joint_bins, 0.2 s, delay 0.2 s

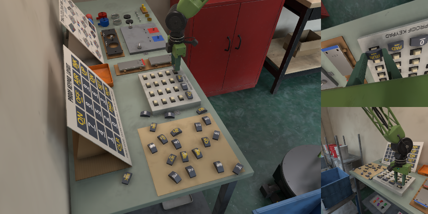R joints 19 50 93 0 37 149, 883 -290 910, 0 0 -100, -20 98 0, 40. Torso joints 708. Base. Camera 1039 676 1613, -6 -71 -70, -100 9 0

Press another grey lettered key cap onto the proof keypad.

128 130 128 128 126 128 73 128 128 128 128
